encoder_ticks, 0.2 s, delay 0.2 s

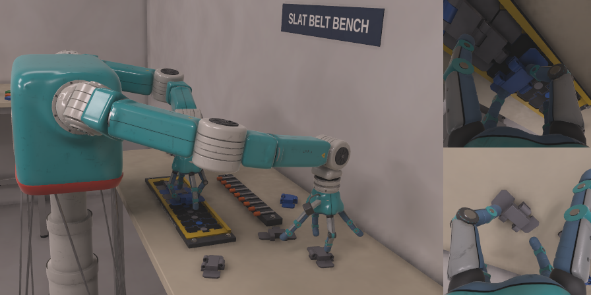R joints 62 65 -66 69 89 -80 -63, 531 -467 49, 0 0 -100, 21 98 0, 62, tips 0 -38 123, 94 0 111, 0 37 123, -94 0 111. L joints 89 -1 -82 82 -96 82 100, 309 -127 52, 1 1 -100, 100 -1 1, 37, tips 0 25 122, 76 0 122, 0 -26 123, -75 0 122. Torso joints 468. Base. Camera -88 -1376 586, 35 89 -29, 93 -36 3
2756,2793,1296,2829,3057,1143,1335,62,0,-38,123,94,0,111,0,37,123,-94,0,111,3066,2034,1113,2982,955,2976,3188,37,0,25,122,76,0,122,0,-26,123,-75,0,122,468,0,0,2048

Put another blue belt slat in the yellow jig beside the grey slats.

2755,2793,1297,2829,3057,1143,1335,62,0,-37,123,97,0,108,0,37,123,-97,0,108,3063,2033,1111,2982,953,2973,3188,22,0,-2,107,82,0,119,0,11,99,-82,0,119,468,0,0,2048
